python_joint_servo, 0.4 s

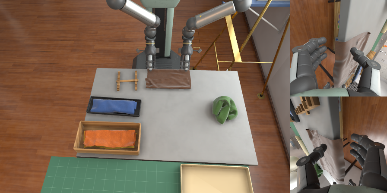R joints 107 3 -129 123 -68 -46 29, 519 -47 776, 70 3 -71, -71 0 -70, 60, tips 0 -40 145, 23 38 147, 0 38 147, -23 38 147. L joints 99 42 -126 133 -54 -60 -12, 514 183 776, 71 -2 -70, 70 -1 71, 60, tips 0 40 145, 23 -38 146, 0 -38 146, -23 -38 147. Torso joints 606. Base. Camera 1445 10 1870, -54 -6 -84, -6 100 -4
right.servo_j([1.864, 0.058, -2.259, 2.139, -1.185, -0.806, 0.510])
right.gripper.move(0.060)
right.move_thumb(0.000, -0.040, 0.145)
right.move_index(0.023, 0.038, 0.147)
right.move_middle(0.000, 0.038, 0.147)
right.move_ring(-0.023, 0.038, 0.147)
left.servo_j([1.723, 0.738, -2.191, 2.323, -0.945, -1.048, -0.204])
left.gripper.move(0.060)
left.move_thumb(0.000, 0.040, 0.145)
left.move_index(0.023, -0.038, 0.146)
left.move_middle(0.000, -0.038, 0.146)
left.move_ring(-0.023, -0.038, 0.147)
torso.move(0.606)
base.move(0.000, 0.000, 0.000)

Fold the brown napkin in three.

right.servo_j([1.858, 0.073, -2.263, 2.103, -1.139, -0.806, 0.445])
right.gripper.move(0.063)
right.move_thumb(0.000, -0.041, 0.145)
right.move_index(0.023, 0.041, 0.147)
right.move_middle(0.000, 0.040, 0.147)
right.move_ring(-0.023, 0.040, 0.147)
left.servo_j([1.714, 0.763, -2.182, 2.294, -0.883, -1.031, -0.292])
left.gripper.move(0.064)
left.move_thumb(0.000, 0.041, 0.145)
left.move_index(0.023, -0.040, 0.146)
left.move_middle(0.000, -0.040, 0.146)
left.move_ring(-0.023, -0.040, 0.147)
